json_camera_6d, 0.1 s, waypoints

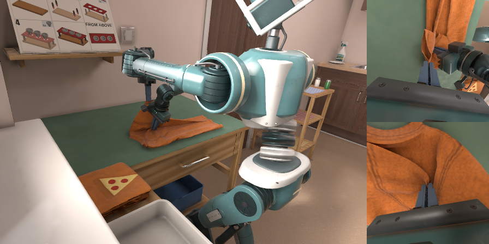R -142 25 1161, -31 73 61, -68 -62 40, 3. L -169 -114 1156, 2 98 21, 42 19 -89, 2. Base. Camera 516, 7 -92 -39
{"right": {"position": [-0.142, 0.025, 1.161], "rotation": [-0.671, 0.293, -0.681, -0.675, -0.620, 0.399], "gripper": 0.003}, "left": {"position": [-0.169, -0.114, 1.156], "rotation": [0.906, -0.104, 0.409, 0.422, 0.186, -0.887], "gripper": 0.002}, "base": [0.000, 0.000, 0.000]}

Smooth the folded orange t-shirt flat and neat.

{"right": {"position": [-0.142, 0.024, 1.161], "rotation": [-0.671, 0.296, -0.680, -0.675, -0.624, 0.394], "gripper": 0.016}, "left": {"position": [-0.168, -0.113, 1.156], "rotation": [0.902, -0.105, 0.418, 0.431, 0.175, -0.885], "gripper": 0.000}, "base": [0.000, 0.000, 0.000]}
